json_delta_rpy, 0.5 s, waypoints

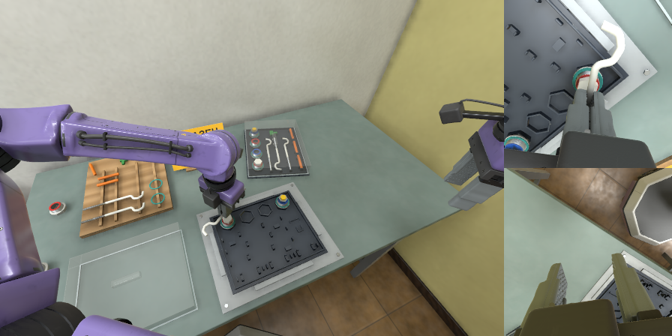R 441 -299 1110, 0 0 -100, -98 20 0, 50. L 403 150 938, 0 1 -100, 35 94 1, 6. Base. Camera 127 17 1433, 65 15 -74, 22 -98 0

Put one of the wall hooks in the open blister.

{"right": {"position": {"x": 0.0, "y": 0.0, "z": -0.1}, "rotation": {"roll": 0.1, "pitch": 0.0, "yaw": 0.0}}, "left": {"position": {"x": -31.9, "y": -85.7, "z": -34.5}, "rotation": {"roll": -0.3, "pitch": -0.3, "yaw": -34.2}, "grip": 0.00}, "base": {"forward": 0.1, "left": 0.0, "turn_left": 0.0}}
